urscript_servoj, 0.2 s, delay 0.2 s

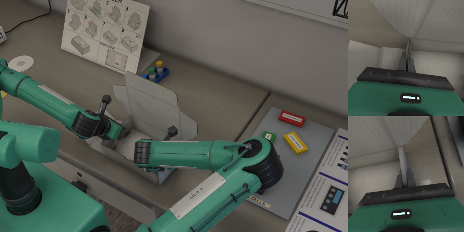R joints 107 22 -117 125 -129 75 -67, 536 -46 37, 63 1 -78, 2 -100 0, 9. L joints 95 51 -109 134 -146 73 -87, 546 187 36, 71 -5 -71, -6 -100 0, 2. Torso joints 479. Base. Camera -154 -634 1177, 53 45 -72, 60 -80 -5
servoj([1.8697, 0.3784, -2.0490, 2.1791, -2.2444, 1.3051, -1.1766]) # right
rq_move(234) # right
servoj([1.6496, 0.8966, -1.9102, 2.3379, -2.5482, 1.2769, -1.5263]) # left
rq_move(250) # left
set_torso([0.479])
set_base([0.000, 0.000, 0.0000])

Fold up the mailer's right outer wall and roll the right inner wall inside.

servoj([1.8335, 0.3685, -2.0724, 2.1569, -2.3014, 1.2978, -1.1577]) # right
rq_move(238) # right
servoj([1.6413, 0.8938, -1.9156, 2.3243, -2.5466, 1.2614, -1.5308]) # left
rq_move(255) # left
set_torso([0.478])
set_base([0.000, 0.000, -0.0003])
